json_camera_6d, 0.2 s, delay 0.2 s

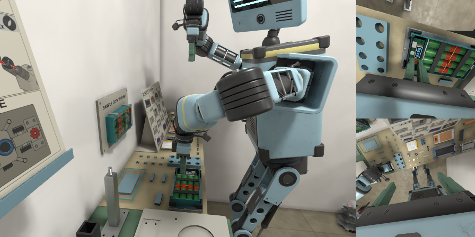R 62 -270 881, -3 95 31, 14 -30 94, 110. L 18 196 754, -4 96 28, -8 28 -96, 8. Base. Camera 458, 3 -95 -31
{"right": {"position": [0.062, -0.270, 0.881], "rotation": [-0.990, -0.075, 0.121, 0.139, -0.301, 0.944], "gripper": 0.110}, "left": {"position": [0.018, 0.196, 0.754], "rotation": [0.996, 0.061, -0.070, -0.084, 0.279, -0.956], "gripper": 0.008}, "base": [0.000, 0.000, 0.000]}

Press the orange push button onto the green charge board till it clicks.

{"right": {"position": [0.062, -0.270, 0.881], "rotation": [-0.990, -0.074, 0.121, 0.138, -0.301, 0.944], "gripper": 0.110}, "left": {"position": [0.018, 0.193, 0.753], "rotation": [0.996, 0.061, -0.070, -0.084, 0.280, -0.956], "gripper": 0.000}, "base": [0.000, 0.000, 0.000]}
